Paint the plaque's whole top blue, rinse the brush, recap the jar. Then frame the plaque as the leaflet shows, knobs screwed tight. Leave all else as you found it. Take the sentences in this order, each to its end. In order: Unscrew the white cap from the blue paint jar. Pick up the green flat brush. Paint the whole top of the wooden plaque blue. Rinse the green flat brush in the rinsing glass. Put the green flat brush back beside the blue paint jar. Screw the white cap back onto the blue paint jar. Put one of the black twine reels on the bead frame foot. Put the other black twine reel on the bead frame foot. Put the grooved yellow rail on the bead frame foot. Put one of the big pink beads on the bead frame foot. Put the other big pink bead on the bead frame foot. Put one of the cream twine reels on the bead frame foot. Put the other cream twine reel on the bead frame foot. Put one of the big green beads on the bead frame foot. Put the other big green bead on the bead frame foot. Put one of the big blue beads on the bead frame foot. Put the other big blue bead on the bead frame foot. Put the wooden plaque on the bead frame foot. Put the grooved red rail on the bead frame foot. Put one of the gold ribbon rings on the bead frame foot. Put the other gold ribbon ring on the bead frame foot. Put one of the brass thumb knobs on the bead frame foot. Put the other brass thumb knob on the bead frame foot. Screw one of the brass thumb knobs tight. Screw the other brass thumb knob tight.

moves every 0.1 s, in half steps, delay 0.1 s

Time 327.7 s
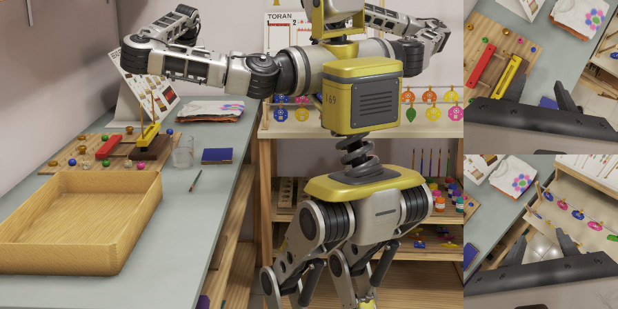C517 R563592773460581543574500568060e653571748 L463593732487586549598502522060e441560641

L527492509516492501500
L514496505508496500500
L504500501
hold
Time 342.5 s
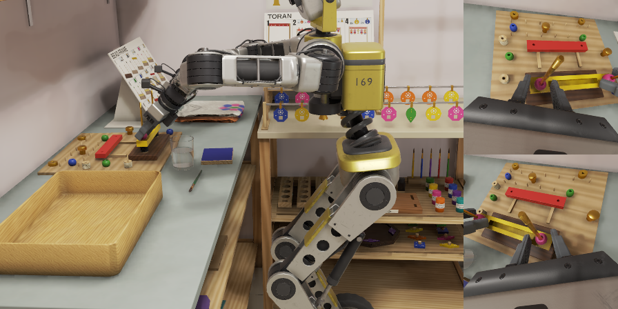C517 R433626739438573472458500591040e516588808 L429626700436573524535500594040e483565620

R500424500 L500414500e511452497
R500410500 L500400500
R503408503500502500503 L494400497
R516418515500506497500 L467428483500504500500
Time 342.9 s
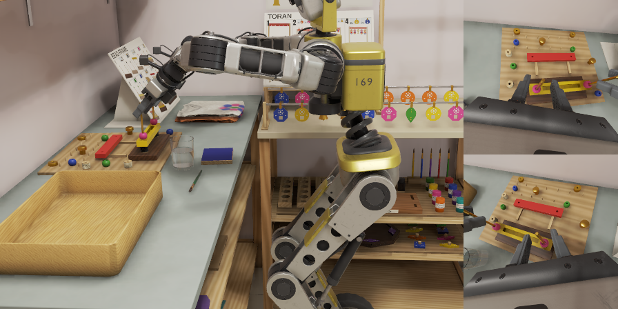C517 R433608739438573472459500591043e514580808 L429606700436573524535500594040e486555619

R531434532501512496505 L435464470500508500500
R547458549501520493500e535470530 L421504464500512500500e501506493
R562476563501524493505 L422536463500514500500e494532492
R568484571503526491500 L430558467500514500500e489550495
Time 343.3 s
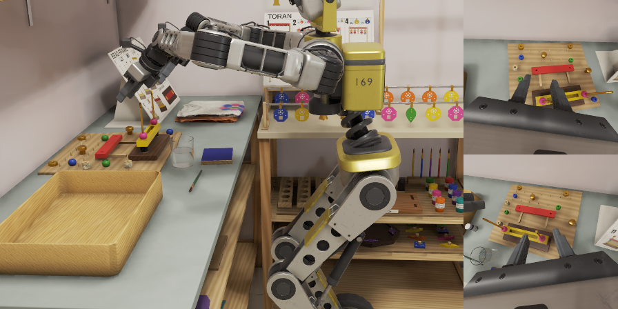C517 R441596748438575480469500595053e521574814 L415601694438573528542500591040e486557616

R568488571503528491505 L435580470500512500500
R566488567503528491500 L441584472500512503500
R560490562503524491500 L443584474500514503500
R547492547501518493500 L444580475500512500500
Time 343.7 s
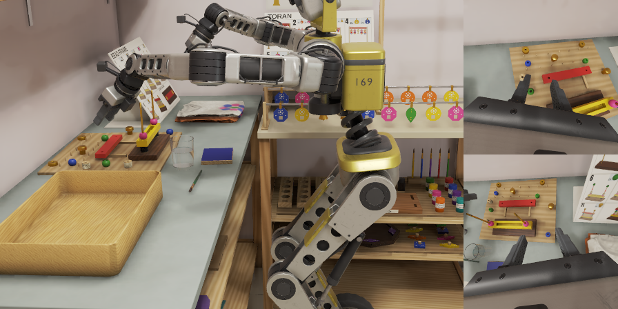C517 R456592763439579494490500599058e533572821 L401617687441573534550500586040e483570618

R531494532500512494500 L448576476500510500500
R515498516500506497500 L460560482499510501500
R504500504500502500503 L474542487
L489520495500502500500
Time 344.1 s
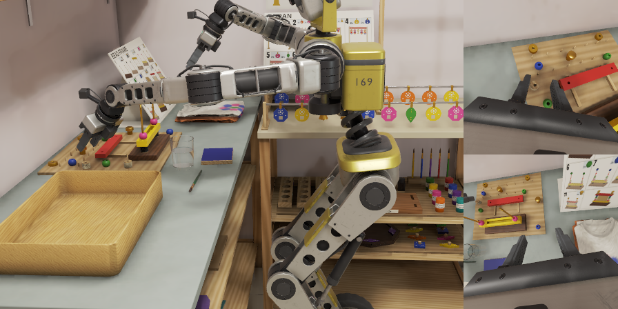C517 R462591769441581498497500600058e537571822 L391632683444573539557500582040e481580623

L496506499
hold
hold
hold
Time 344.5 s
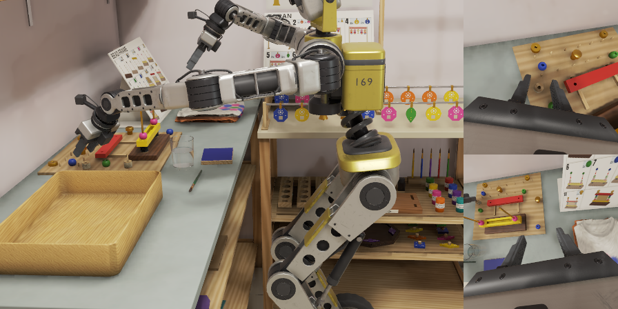C517 R462591769441581498497500600061e537571822 L390634682444573539557500582040e481581624

hold
L501510501
L501522501
L500532500
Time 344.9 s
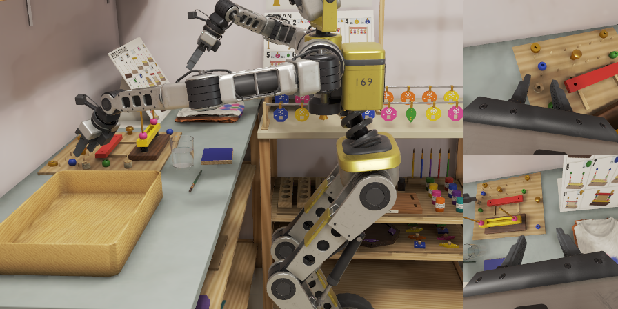C517 R462591769441581498497500600061e537571822 L390635682444573539557500582040e481582624

L500536500
L501534499
L501526499501502501500
L500514500
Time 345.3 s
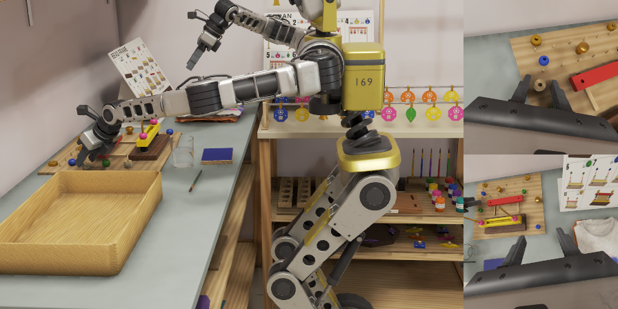C517 R462591768441581498497500600061e537571822 L390642682444573539558500582040e481586625

hold
hold
L500500500500498500460
hold
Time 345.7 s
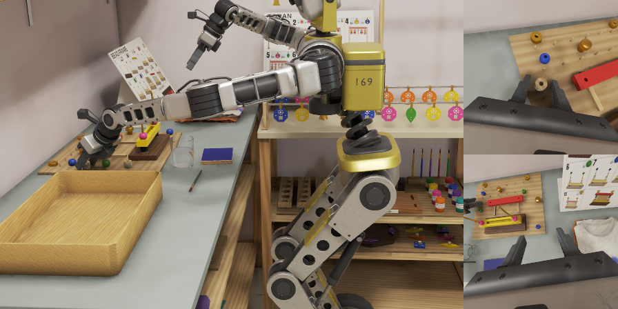C517 R462591768441581498497500600061e537571822 L390643682444573540558500582035e481586625

hold
hold
hold
hold
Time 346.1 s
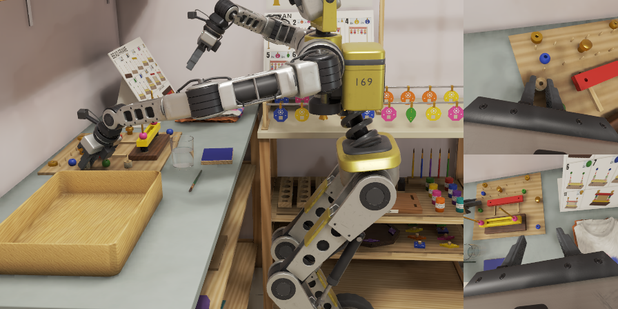C517 R462591768441581498497500600061e537571822 L390644682444573539557500582020e481586625

L500482500
L503460503
L514438508
L526424516
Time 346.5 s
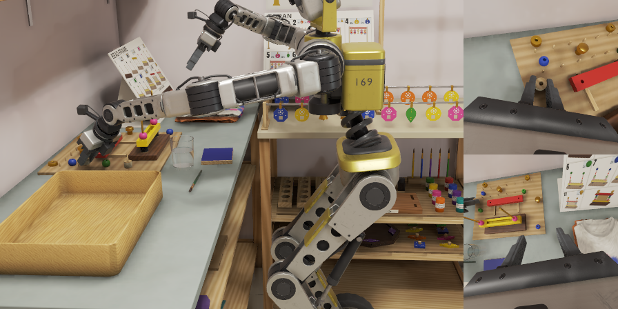C517 R462591768441581498497500600061e537571822 L391635683444573539557500582020e481581622

L538416524
L546416532
L551418534e508438486
L552420535e510442490
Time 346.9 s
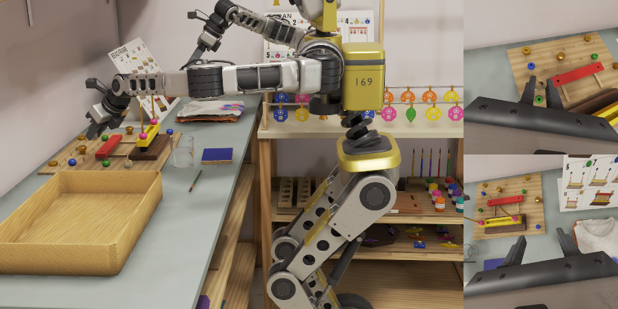C517 R462591768441581498497500600061e537571822 L399619688444573539557500582020e483569618

L554422536
L557428539
L562444545
L567466546
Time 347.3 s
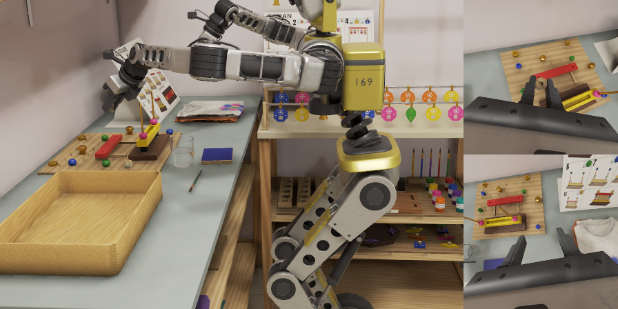C517 R462591769441581498497500600061e537571822 L412602697444573539557500582020e485559617

L557484539
L538496527
L519500515
hold
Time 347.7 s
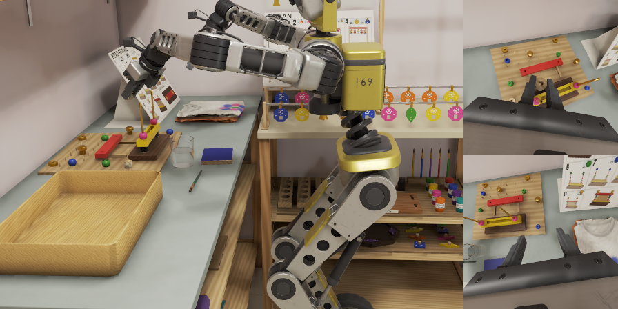C517 R462591769441581498497500600061e537571822 L423599704444573539557500582020e485556618

hold
hold
L517500491
L532502483
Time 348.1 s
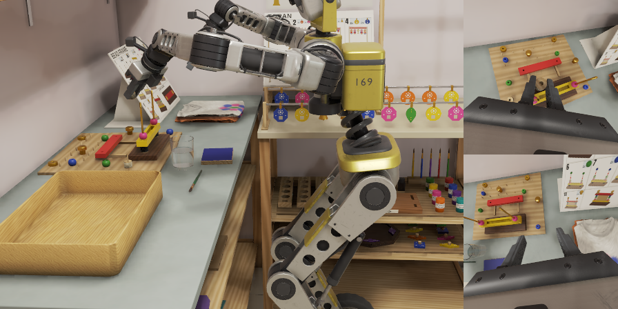C517 R462591769441581498497500600061e537571822 L423599704444573539557500582020e486556617

L529506483
L522514488
L511522494e503500494
L503528497
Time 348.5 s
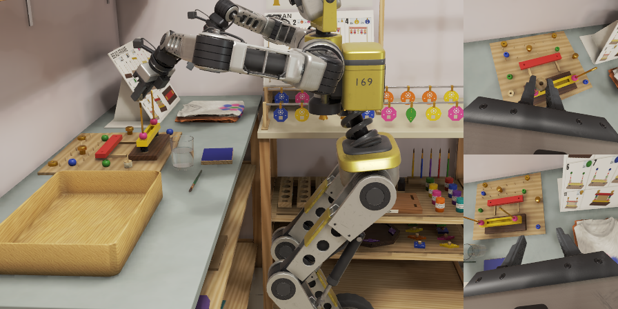C517 R462591768441581498497500600061e537571822 L429601701444573539557500582020e488556613

L500542500
L500560500
L500570500
L500570500
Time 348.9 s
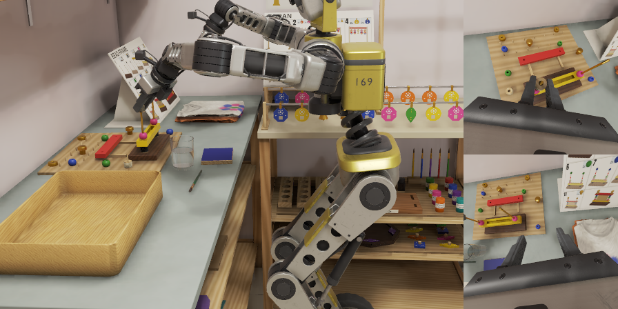C517 R462591768441581498497500600061e537571822 L429612701444573539557500582020e486562613

L500558500
L500544500
L500524500
hold
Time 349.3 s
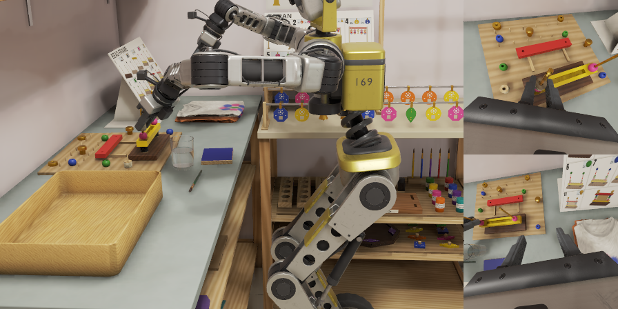C517 R462591768441581498497500600061e537571822 L429624701444573539557500582020e485567613

hold
hold
L500500500
L500500500500502500518e500492503
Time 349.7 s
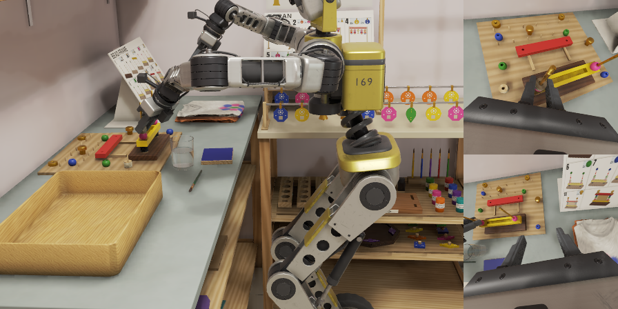C517 R462591768441581498497500600061e537571822 L429624701444573539557500582020e485567613

hold
hold
hold
hold
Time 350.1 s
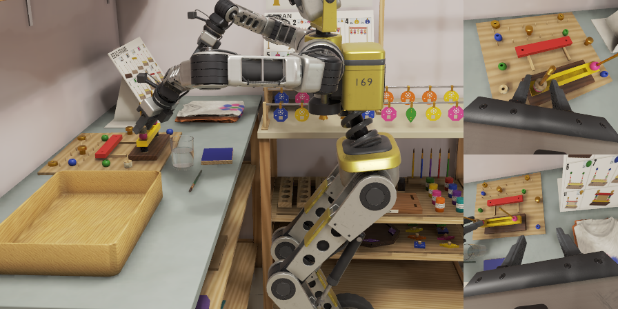C517 R462591769441581498497500600061e537572822 L429624701444573540558500581038e485566613

hold
L500482500
L500462500
L500436500
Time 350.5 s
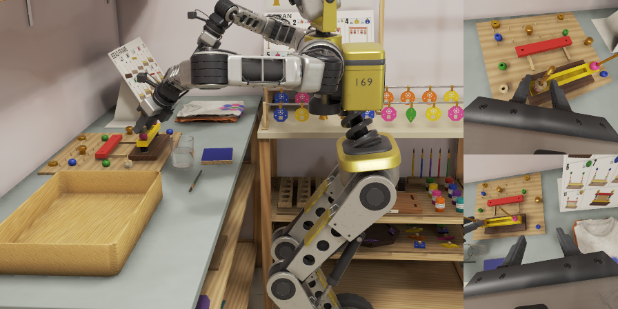C517 R462591768441581498497500600061e537572822 L429621701444573540558500581038e485564613

L500418500
L498406496
L492410485e517456491
L479444455499508499500
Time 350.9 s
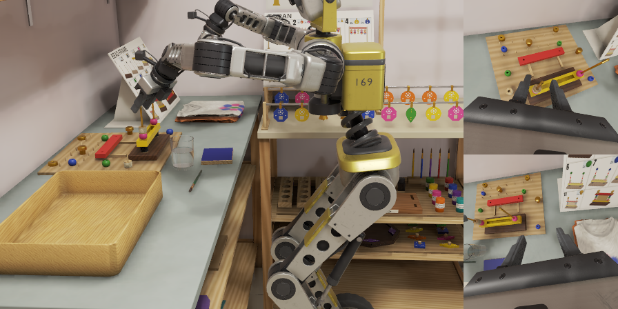C517 R462591769441581498497500600061e537572822 L429603700444573540558500581038e488556611

L467490430499514499500
L467538433500516500500
L476572453500516500500
L485590469500516500500
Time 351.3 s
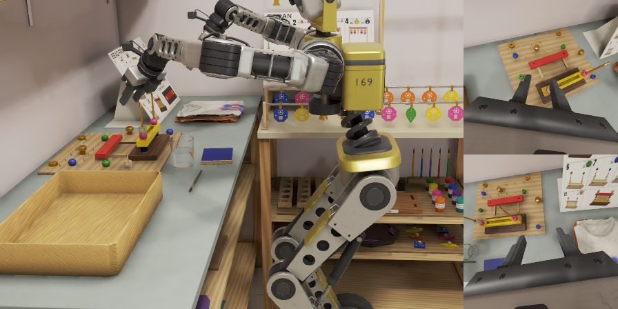C517 R462591768441581498497500600061e537572822 L423604687449573545566500575038e492562602

L491596480501514501500
L494596486501514501500e498544493
L494588486500514500500e497536500
Re500502500 L497568489500510500500
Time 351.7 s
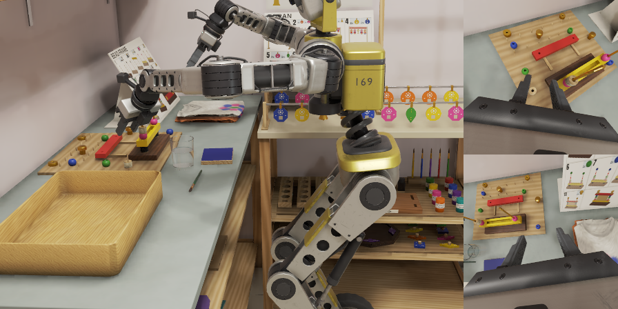C517 R462591768441581498497500600061e537572822 L421625683454573551574500567038e491572601

L498546493500506500500
L498520496
hold
hold
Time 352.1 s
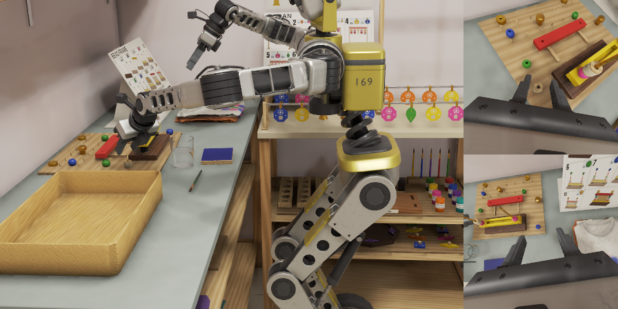C517 R462591768441581498497500600061e537571822 L420634681456573553577500564038e491575601

hold
hold
L500510500
L500522500
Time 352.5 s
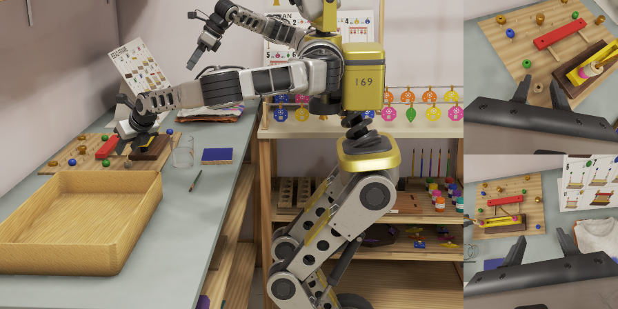C517 R462591769441581498497500600061e537571822 L420634681456573553577500564038e491575601

L500534500
L500536500
L500532500
L500526500
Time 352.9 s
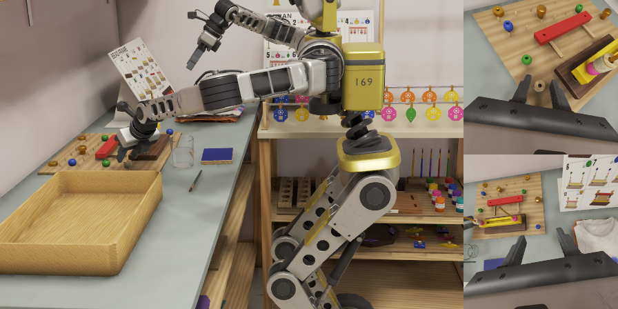C517 R462591768441581498497500600061e537571822 L420641681456573553577500564038e490578602

L501516499
hold
hold
L500498500500500500462
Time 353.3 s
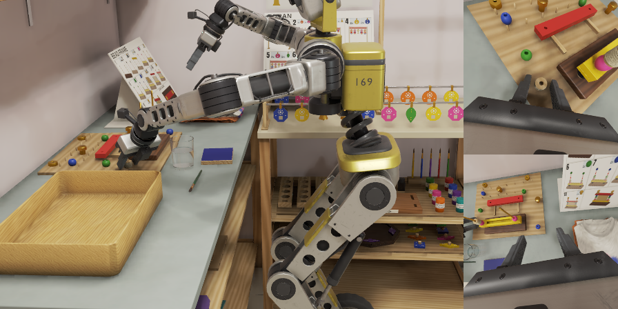C517 R462591768441581498497500600061e537571822 L420644681456573553577500564038e490579602

hold
hold
hold
hold
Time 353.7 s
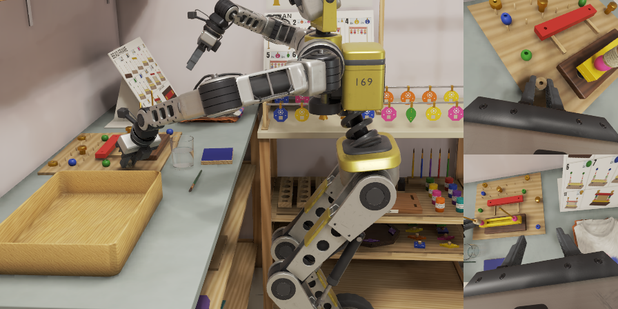C517 R462591768441581498497500600061e537571822 L420643681457573553577500564020e490579602

hold
L500482500
L500458500
L500430500500498500500
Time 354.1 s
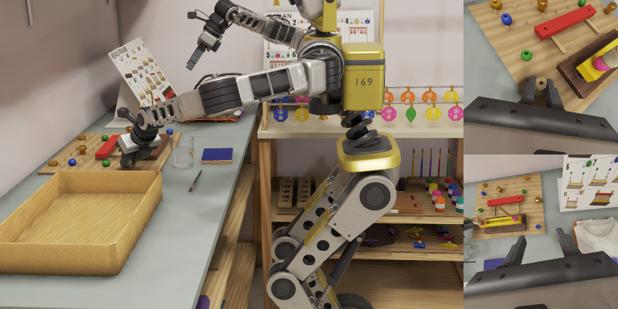C517 R462591768441581498497500600061e537571822 L420639681456573553577500564020e491578601

L499410501500496500500
L499400499499494499500
L500396500499492499500
L499394507500492500500
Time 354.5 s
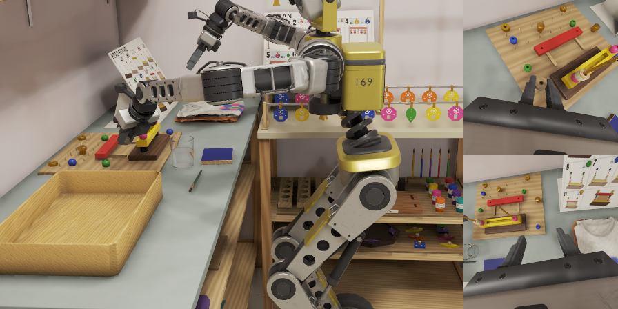C517 R462591768441581498497500600061e537571822 L420620681455573551574500567020e492569600

L501400520500492500500
L504424548500490500500e486450536
L507450578500490500500
L509476596500492500500
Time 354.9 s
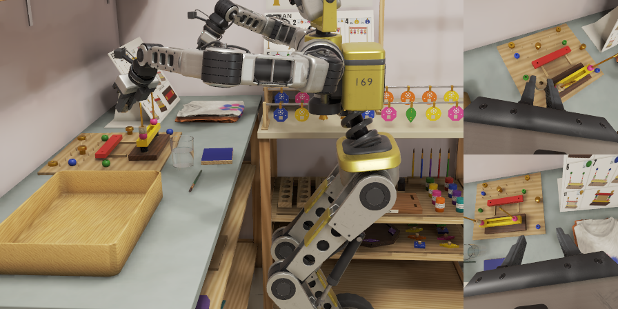C517 R462591768441581498497500600061e537571822 L421600691451573547569500573020e490559607

L511494603500492500500
L511498606500492503500
L511500606500492503500
L511500606500492500500
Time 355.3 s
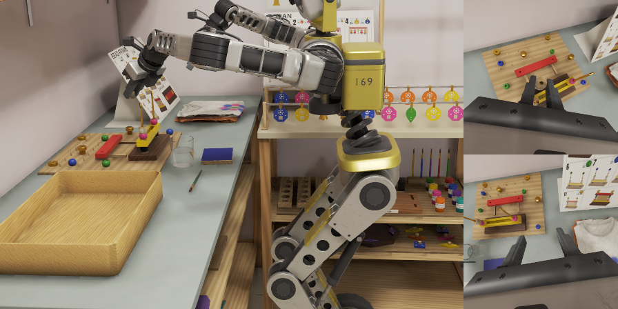C517 R462591768441581498497500600061e537571822 L423599715447573543564501577020e483555626

L512500604500492500500e488486601
L510500600501492501500
L510500594501492501500
L508500573
